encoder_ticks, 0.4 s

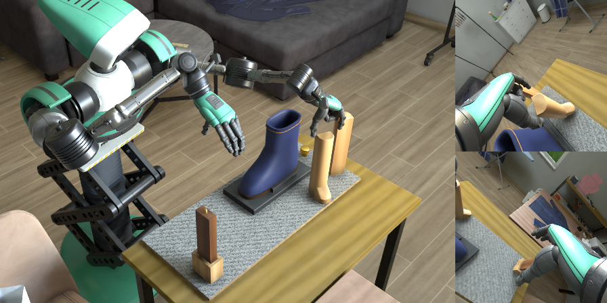R joints 123 27 -76 94 -104 97 -116, 544 -31 376, 0 0 -100, 100 0 0, 96, tips 15 -12 123, 21 106 124, 4 106 125, -13 107 122, -28 104 102. L joints 93 29 -50 66 26 -110 71, 678 309 264, 0 0 -100, -50 -87 1, 52, tips 15 -1 125, 15 -93 125, 6 -44 74, -10 -41 66, -21 -39 60. Torso joints 174. Camera 1219 -923 1239, -46 63 -63, 80 59 0
3443,2355,1180,3118,859,3149,733,96,15,-12,123,21,106,124,4,106,125,-13,107,122,-28,104,102,3106,2376,1475,2796,2346,792,2858,52,15,-1,125,15,-93,125,6,-44,74,-10,-41,66,-21,-39,60,174

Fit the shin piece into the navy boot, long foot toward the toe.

3443,2355,1180,3118,859,3149,733,96,15,-12,123,21,106,124,4,106,125,-13,107,122,-28,104,102,3088,2376,1476,2807,2343,796,2871,43,15,-7,125,15,-85,125,6,-44,75,-10,-41,66,-20,-39,60,174
